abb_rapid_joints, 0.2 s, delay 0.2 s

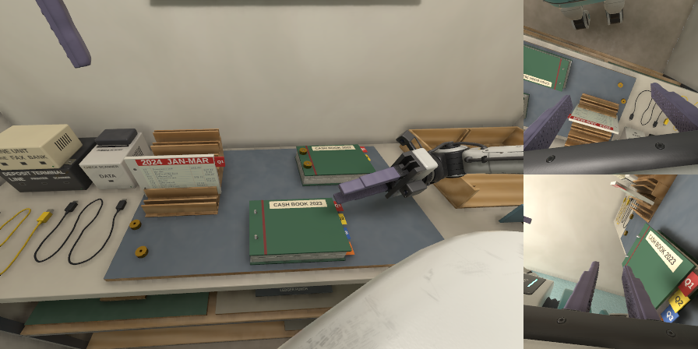R joints 49 106 -87 102 4 75 -52, 308 -338 161, 28 95 -16, 21 -22 -95, 38. L joints 157 10 -121 71 -25 104 -130, 367 63 457, 0 0 -100, 0 100 0, 128. Torso joints 380. Base. Head -30 43. Camera 141 -41 493, 63 -36 -69, -50 -87 0
T_ROB_R: MoveAbsJ [48.7,105.5,-87.0,102.1,3.6,75.0,-52.4], vmax, fine, tool0;
T_ROB_R: g_MoveTo 38.2;
T_ROB_L: MoveAbsJ [157.5,10.0,-120.5,70.9,-25.1,104.1,-129.8], vmax, fine, tool0;
T_ROB_L: g_MoveTo 128.0;
Set_torso [379.6];
Set_base [0.0,0.0,0.0];
Set_head [-29.8,43.5];

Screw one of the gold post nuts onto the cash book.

T_ROB_R: MoveAbsJ [53.3,88.3,-76.9,98.7,-15.3,80.9,-56.0], vmax, fine, tool0;
T_ROB_R: g_MoveTo 41.2;
T_ROB_L: MoveAbsJ [157.5,10.0,-120.6,70.9,-25.1,104.0,-129.8], vmax, fine, tool0;
Set_head [-29.7,43.4];
